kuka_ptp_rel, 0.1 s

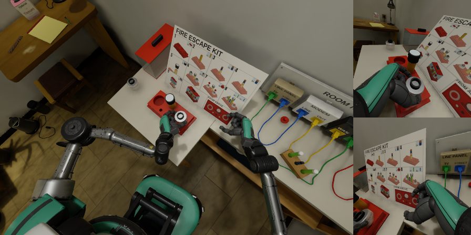R joints 67 57 -55 96 85 -37 51, 636 -152 99, 9 78 -61, 99 -10 1, 28, tips 15 17 125, 15 76 125, 6 43 75, -10 40 66, -22 39 60. L joints 93 28 -93 111 25 -101 164, 582 44 69, 68 -30 -67, -39 -92 1, 34, tips 16 -13 125, 13 -78 125, 6 -45 62, -10 -43 56, -22 -41 51. Torso joints 195. Base. Camera 401 -132 754, 24 26 -94, 44 -89 -13

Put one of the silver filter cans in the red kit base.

R: GRIP(27.5)
L: PTP_REL {A1 -0.36, A2 -0.37, A3 -0.43, A4 -0.58, A5 -0.43, A6 0.06, A7 -0.13}
L: GRIP(19.0)
L: SET_thumb({thumb_x -0.3, thumb_y 6.9, thumb_z 2.3})
L: SET_index({index_x -0.5, index_y -6.3, index_z 2.9})
